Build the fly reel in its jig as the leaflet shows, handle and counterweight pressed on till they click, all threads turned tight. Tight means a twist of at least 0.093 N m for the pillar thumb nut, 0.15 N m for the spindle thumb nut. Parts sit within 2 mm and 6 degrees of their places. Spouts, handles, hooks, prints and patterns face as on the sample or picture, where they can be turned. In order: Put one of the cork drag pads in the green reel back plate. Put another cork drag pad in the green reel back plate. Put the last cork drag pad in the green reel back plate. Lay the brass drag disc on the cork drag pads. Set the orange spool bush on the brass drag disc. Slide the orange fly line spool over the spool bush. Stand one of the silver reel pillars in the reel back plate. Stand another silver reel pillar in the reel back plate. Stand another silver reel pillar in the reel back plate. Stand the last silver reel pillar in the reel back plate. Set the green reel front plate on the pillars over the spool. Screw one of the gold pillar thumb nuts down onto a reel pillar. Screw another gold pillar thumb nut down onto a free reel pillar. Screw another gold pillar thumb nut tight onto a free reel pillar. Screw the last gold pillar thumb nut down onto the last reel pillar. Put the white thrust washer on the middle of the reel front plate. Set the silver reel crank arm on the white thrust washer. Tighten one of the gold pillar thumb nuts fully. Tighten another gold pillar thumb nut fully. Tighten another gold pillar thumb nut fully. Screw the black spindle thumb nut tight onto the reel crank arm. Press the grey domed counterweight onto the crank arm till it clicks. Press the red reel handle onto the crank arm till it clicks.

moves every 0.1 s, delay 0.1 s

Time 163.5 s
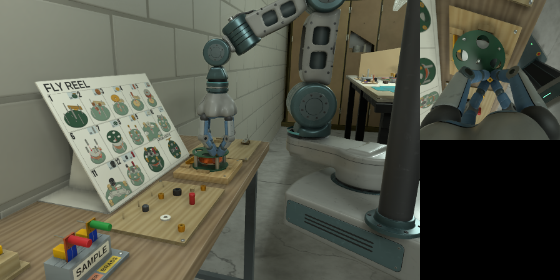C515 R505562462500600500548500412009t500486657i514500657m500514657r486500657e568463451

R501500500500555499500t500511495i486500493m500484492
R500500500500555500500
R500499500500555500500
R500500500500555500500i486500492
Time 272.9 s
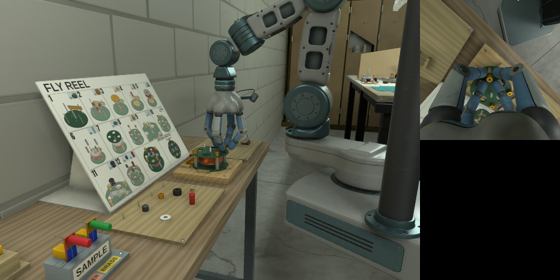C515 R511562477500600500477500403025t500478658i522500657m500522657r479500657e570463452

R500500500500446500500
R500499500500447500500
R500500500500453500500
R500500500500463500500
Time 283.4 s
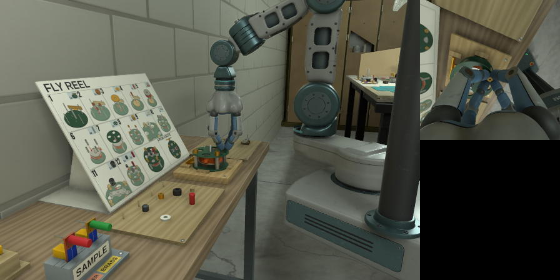C515 R511562477500600500572500430009t500486658i514500658m500514658r486500657e571463457

R500500500500525500500
R500500500500539500500t500508496r511500494
R500500500500549500500t500509495i486500492m500486492r513500493
R500500500500554500500t500510495i484500492m500485492r514500492
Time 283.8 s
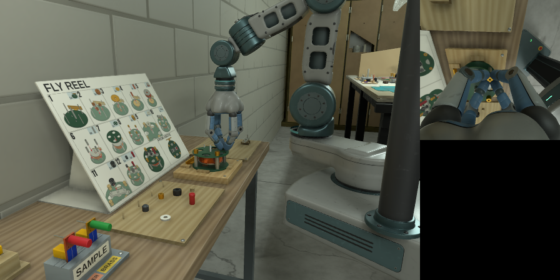C515 R511562477500600500528500404008t500486657i514500658m500514658r486500657e570463454

R500500500500555500500i484500491m500484491r515500492
R500499500500555500500
R500500500500555500500
R500500500500555500500
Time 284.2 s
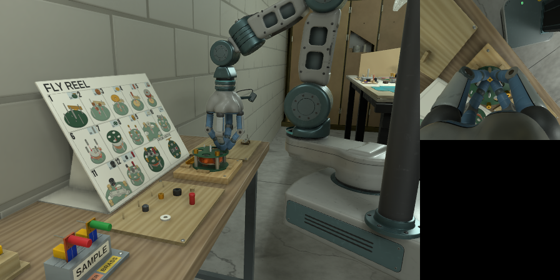C515 R511562477500600500450500414008t500486657i513500657m500514657r486500657e569464450

R500499500500555500500
R500499500500555499500
R500500500500554499500
R500500500500554500500
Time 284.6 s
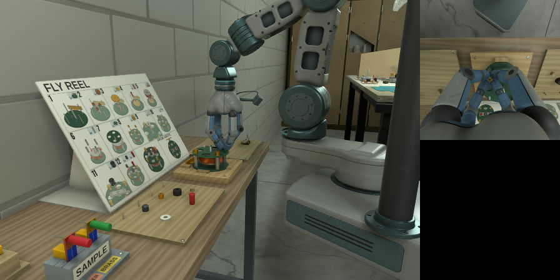C515 R511562477500600500403500476008t500486657i513500657m500514657r486500657e566464445

R500499500500555500500e492500485
R500499500500555500500
R500500500500555500500
R501500500500555500500
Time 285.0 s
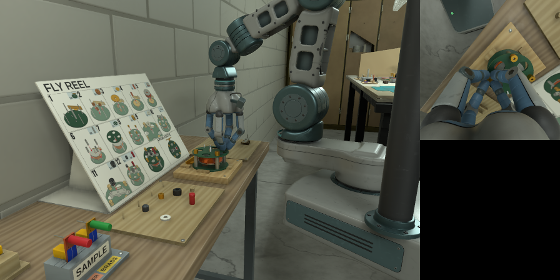C515 R511562477500600500415500553008t500486657i513500657m500514657r486500657e563464439

R500499500500555500500
R500499500500554500500
R500500500500554500500
R500500500500555500500
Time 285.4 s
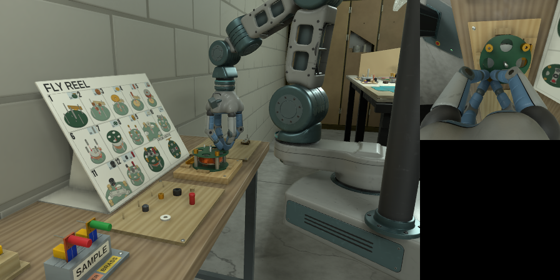C515 R511562477500600500479500598008t500486657i513500657m500514657r486500657e559464435

R500499500500555500500
R500499500500555500500
R500500500500555500500
R500500500500555500500
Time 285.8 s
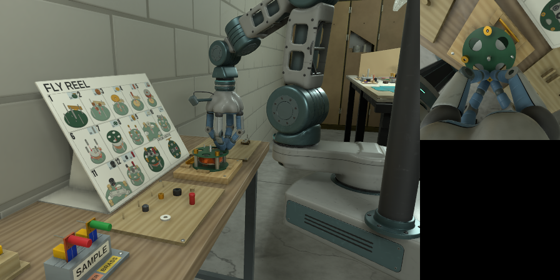C515 R511562477500600500557500582008t500486657i513500657m500514657r486500657e555463431

R500499500500554499500
R500499500500554499500
R500500500500555500500
R500500499501555500500
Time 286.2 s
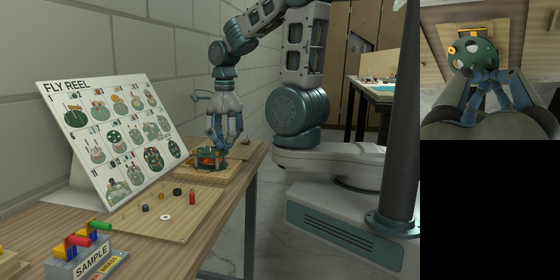C515 R511562477500600500599500517008t500487657i513500657m500514657r486500657e552463428

R500499499500554500500
R500499500500547500500
R500500500500537500500
R500500500500522500500
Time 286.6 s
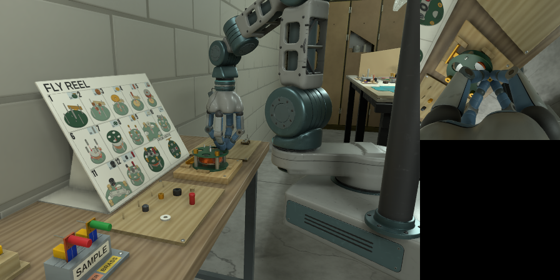C515 R511562477500600500587500451008t500487657i513500657m500513657r486500657e550463426

hold
Rt500508496i487500493m501487493r513500493
Rt500507497i489500495m501489495r510500495
R500499500t500505498i492500496m500492496r508500496
R500499500500496500500t500502500i497500499m500497499r503500499
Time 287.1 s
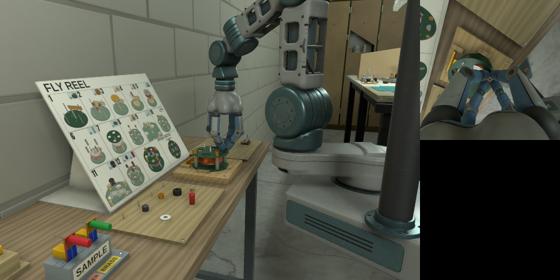C515 R511562477500600500583500445008t500486657i514500658m500514657r486500657e550463426

R500499500500491500500t500499500i501500500m500501500r499500500
R500499500500483500500t500497500i503500500m500503500r497500500
R500499500500473500500t500495499i504500499m500504499r495500499
R500499500500461500500t500493499i507500499m500507499r493500499
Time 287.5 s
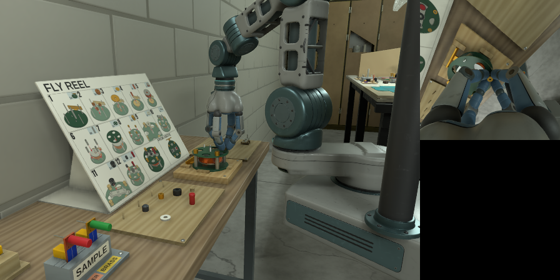C515 R511562477500600500592500461013t500484658i516500658m500516658r484500658e550463427

R501500500500452500500t500495500i505500500m500505500r495500500
R501501500500447500500i503500500m500503500
R500500500500446500500
R500500500500446500500
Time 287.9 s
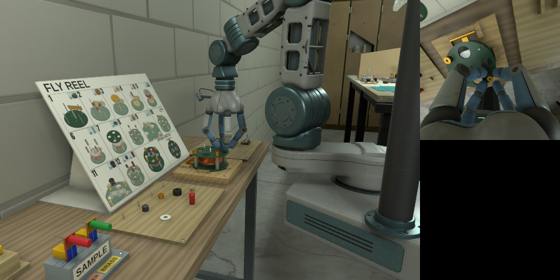C515 R511562477500600500595500530024t500478658i521500658m500521657r479500657e553463429

R500500500500446500500
R500500500500446500500
R500500500500446500500
R501500500500446500500
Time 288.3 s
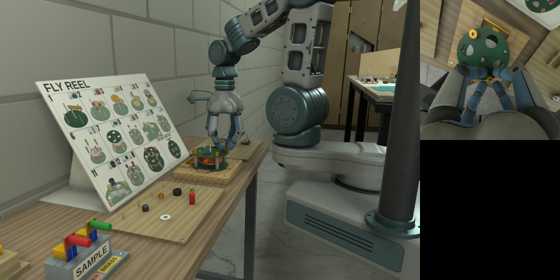C515 R511562477500600500545500589024t500478658i521500658m500521657r478500658e556464432

R501500500500446500500
R500500500500446500500
R500500500500446500500
R500500501499446499500
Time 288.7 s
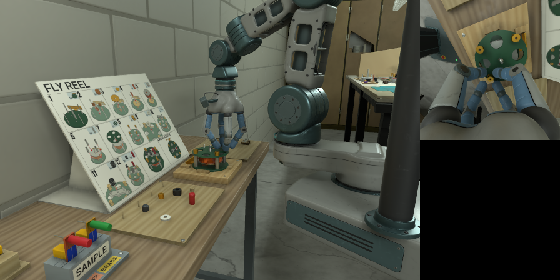C515 R511562477500600501468499595024t500478658i521500658m500521657r478500658e560464435

R500500501500446499500
R500500500500446500500
R500500499500446500500
R501500500499446500500
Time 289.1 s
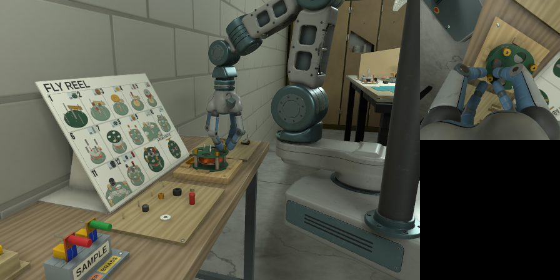C515 R511562477500600500410500544024t500478658i521500658m500521657r478500658e564464440

R500500501499446500500
R500500500500446500500
R500500500500446500500
R500500500500446500500
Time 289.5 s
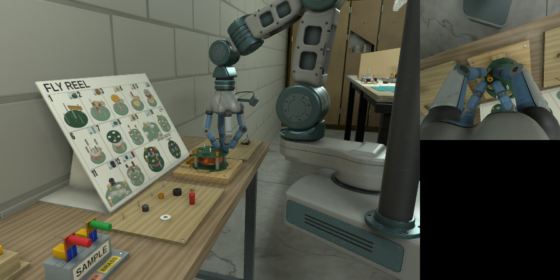C515 R511562477500600500406500466024t500478658i521500658m500521657r478500658e567464446

R500500500500446500500
R500500500500446500500
R500500500500446500500
R500500500500446500500
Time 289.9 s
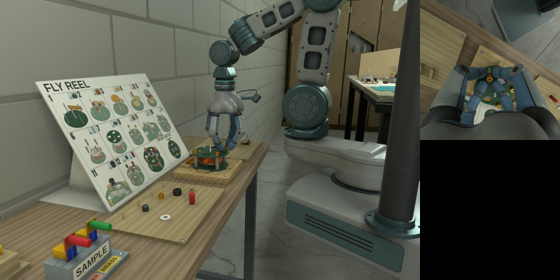C515 R511562477500600500458500409024t500478658i521500658m500521657r478500658e569463451

R500500500500446500500
R500500500500446500500
R500500500499447500500
R500500500499453500500
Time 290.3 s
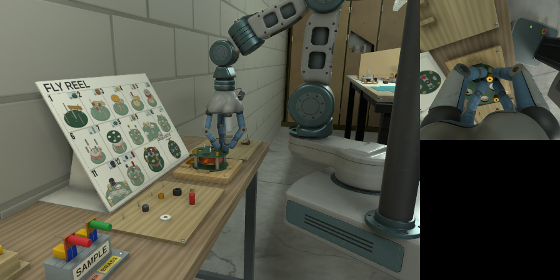C515 R511562477500600500535500407024t500478658i521500658m500521657r478500658e571463455

R500500500500463501500
R500500500500479501500
R501500500500492500500
hold
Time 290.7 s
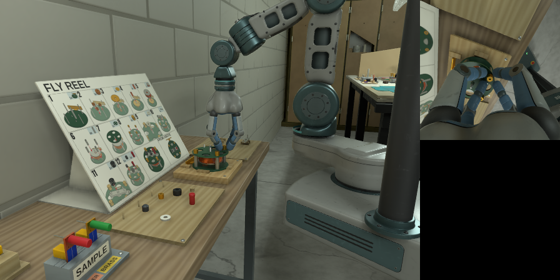C515 R511562477500600500572500431024t500478658i521500658m500521657r478500658e571463457

hold
Rt500505500i495500500m500495500r505500500
hold
Rt500506500i495500500m500495500r505500500
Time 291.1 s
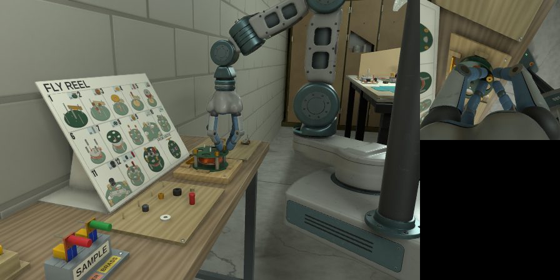C515 R511562477500600500573500432018t500482658i518500658m500518657r481500658e571463457

Rt500506500i495500500m500495500r505500500
Rt500506500i495500500m500495500r505500500
R500500500t500501500i495500500m500495500r505500500
Rt500502499i498500499m500498499r502500499
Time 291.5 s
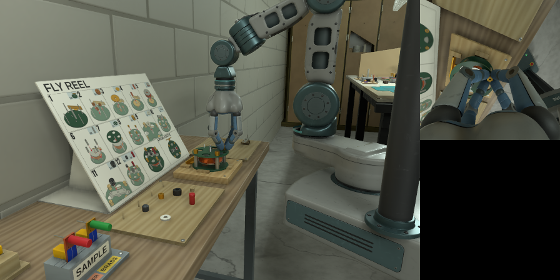C515 R511562477500600500573500431010t500485659i514500658m500514658r485500659e572463457

Rt500506497i493500496m500493496r507500496
Rt500511494i487500492m500488492r513500492
Rt500512493i485500491m500485491r516500491
R500500500500502500500t500511494r515500492
R500499500500513500500
R500499500500525500500
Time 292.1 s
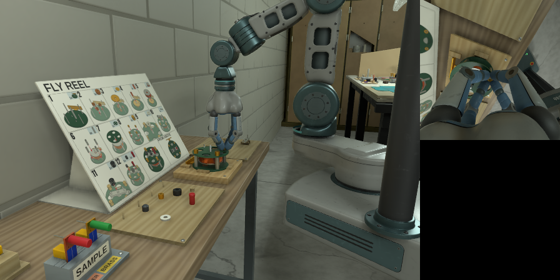C515 R511562477500600500567500426007t500487657i513500657m500513657r487500657e571463456

R500500500500539500500e497500491
R500499500500549500500
R500499500500554500500
R500500500500555500500
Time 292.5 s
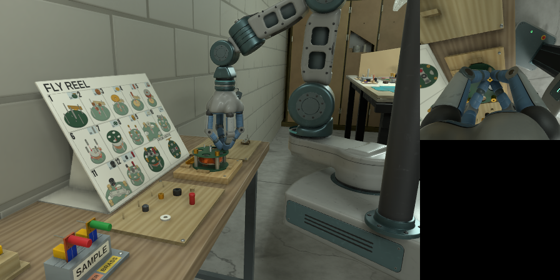C515 R511562477500600500508500400007t500487657i513500657m500513657r487500657e570463453

R500499500500555500500
R500499499500555500500
R500500500500555500500
R500499500500554499500
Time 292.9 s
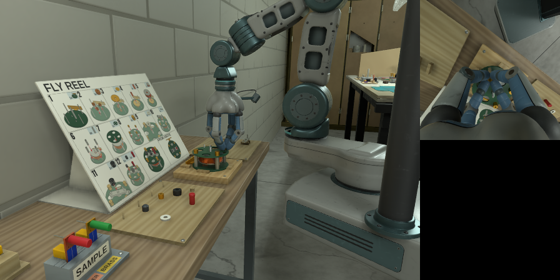C515 R511562477499600500433500425007t500487657i513500657m500513657r487500657e568464448

R500499500500554499500
R500500500500555500500
R500499500500555500500
R500499500500555500500e491500485
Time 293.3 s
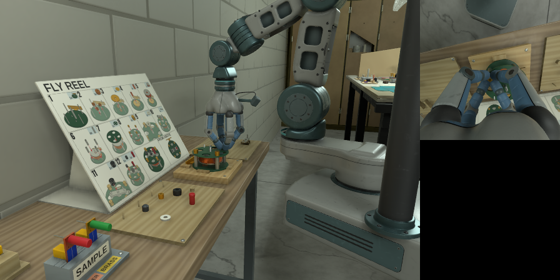C515 R511562477500600500400500496007t500487657i513500657m500513657r487500657e566464444

R500499500500555500500
R500499499500555500500
R500499500500554500500
R500500500500554500500
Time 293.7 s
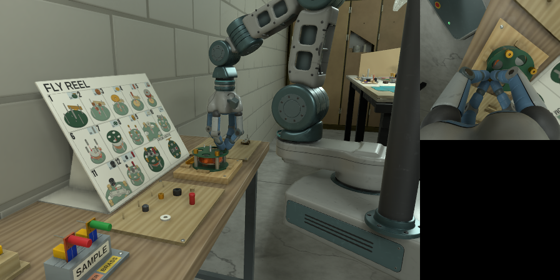C515 R511562477500600500428500569007t500487657i513500657m500513657r487500657e562464438

R500499500500555500500
R500499500500555500500
R500500500500555500500
R500499500500555500500
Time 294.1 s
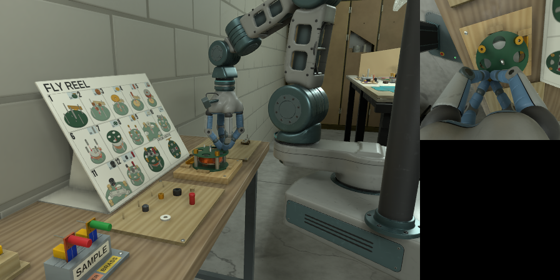C515 R511562477500600500500500600007t500487657i513500657m500513657r487500657e558464434

R500499500500554500500
R500499500500554500500
R500499500501555500500
R500499500501555500500
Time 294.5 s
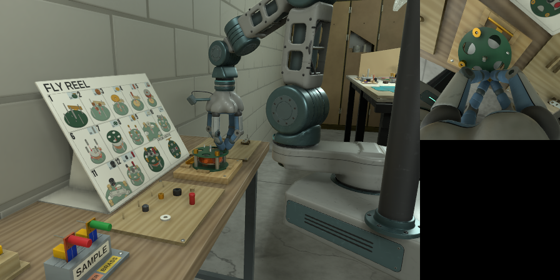C515 R511562477500600500572500570007t500487657i513500657m500513657r487500657e554463430

R500499500500555500500
R500499500500555500500
R501500500500555500500
R500499500500553500500
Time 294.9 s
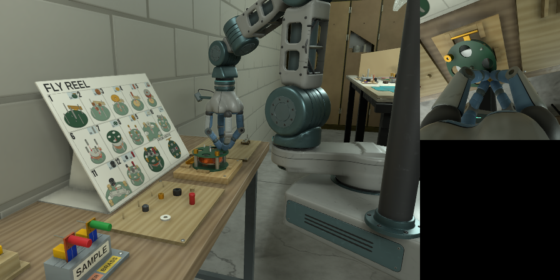C515 R511562477500600500600500497007t500487657i513500657m500513657r487500657e551463428

R500499500500547500500
R500499500500538500500
R500499500501522500500
R500499500500508499500
